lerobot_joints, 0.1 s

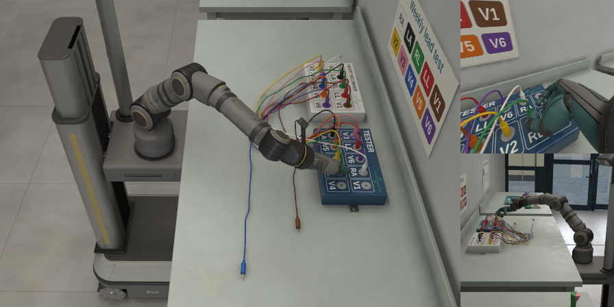R joints 33 36 -14 67 67 47 -13, 610 -285 935, 54 55 -63, 72 -69 0, 5, tips 15 27 90, 15 52 91, 5 36 62. Torso joints 358. Base. Camera 332 -1189 1917, -1 69 -72, 100 1 -1
{"j1.pos": 32.7, "j2.pos": 35.6, "j3.pos": -13.6, "j4.pos": 66.7, "j5.pos": 67.0, "j6.pos": 47.5, "j7.pos": -13.3, "grip.pos": 6, "thumb_x.pos": 14.5, "thumb_y.pos": 26.9, "thumb_z.pos": 89.8, "index_x.pos": 15.0, "index_y.pos": 51.8, "index_z.pos": 90.9, "middle_x.pos": 5.1, "middle_y.pos": 36.4, "middle_z.pos": 62.0, "t1.pos": 357.8, "forward.pos": 0.0, "left.pos": 0.0, "turn_left.pos": 0.0}

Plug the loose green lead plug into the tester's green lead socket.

{"j1.pos": 31.6, "j2.pos": 35.9, "j3.pos": -13.1, "j4.pos": 67.4, "j5.pos": 67.3, "j6.pos": 45.7, "j7.pos": -13.5, "grip.pos": 0, "thumb_x.pos": 14.6, "thumb_y.pos": 25.9, "thumb_z.pos": 89.7, "index_x.pos": 15.0, "index_y.pos": 50.8, "index_z.pos": 90.9, "middle_x.pos": 5.1, "middle_y.pos": 36.4, "middle_z.pos": 63.0, "t1.pos": 357.8, "forward.pos": -0.1, "left.pos": 0.0, "turn_left.pos": 0.0}
